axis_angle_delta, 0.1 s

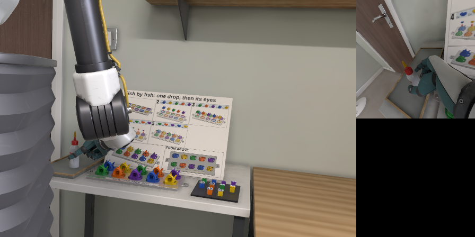R 478 -166 54, 20 80 -56, 97 -25 0, 29, tips 15 16 124, 15 77 125, 6 44 74, -10 40 66, -22 39 59. Base. Camera -623 -263 336, 97 -21 -13, -21 -98 6

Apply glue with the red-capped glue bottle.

position: 0.0 0.0 0.1; gripper: 2.1; thumb: 0.0 0.6 0.0; index: 0.0 -0.5 0.0; middle: 0.0 0.0 0.0; ring: 0.0 0.0 -0.1; little: 0.0 0.0 -0.1
base: 0.0 0.0 0.0
